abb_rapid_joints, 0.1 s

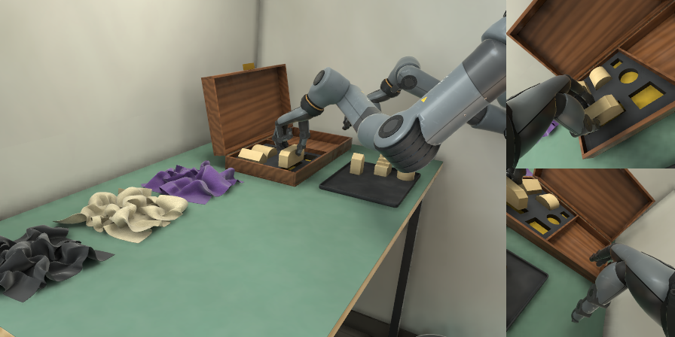R joints -4 19 -16 124 4 -80 22, 498 -224 877, 0 0 -100, 100 0 0, 96, tips 17 -13 122, 29 106 123, 6 107 125, -18 107 121. L joints 31 27 -47 98 11 -76 57, 604 72 859, -1 0 -100, -100 -1 1, 23, tips 17 -25 123, 25 -64 125, 6 -64 125, -13 -42 56. Torso joints 680. Base. Camera 73 1123 1224, 50 -80 -34, -84 -54 4
T_ROB_R: MoveAbsJ [-4.2,18.5,-15.9,124.3,3.7,-79.7,22.4], vmax, fine, tool0;
T_ROB_R: g_MoveTo 96.0;
T_ROB_R: Set_thumb [16.8,-12.7,121.9];
T_ROB_R: Set_index [29.1,105.9,123.5];
T_ROB_R: Set_middle [5.6,107.0,124.6];
T_ROB_R: Set_ring [-18.0,106.8,121.1];
T_ROB_L: MoveAbsJ [30.5,27.2,-47.1,97.7,10.7,-75.6,57.4], vmax, fine, tool0;
T_ROB_L: g_MoveTo 22.9;
T_ROB_L: Set_thumb [16.6,-24.7,123.4];
T_ROB_L: Set_index [25.0,-64.0,125.1];
T_ROB_L: Set_middle [5.6,-64.1,124.8];
T_ROB_L: Set_ring [-13.5,-42.1,56.3];
Set_torso [680.2];
Set_base [0.0,0.0,0.0];

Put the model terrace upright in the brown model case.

T_ROB_L: MoveAbsJ [30.2,27.3,-47.2,97.7,10.2,-75.0,57.6], vmax, fine, tool0;
T_ROB_L: g_MoveTo 7.9;
T_ROB_L: Set_thumb [17.7,-40.5,119.4];
T_ROB_L: Set_index [24.1,-55.4,122.7];
T_ROB_L: Set_middle [5.6,-56.6,122.2];
T_ROB_L: Set_ring [-13.4,-42.2,56.2];
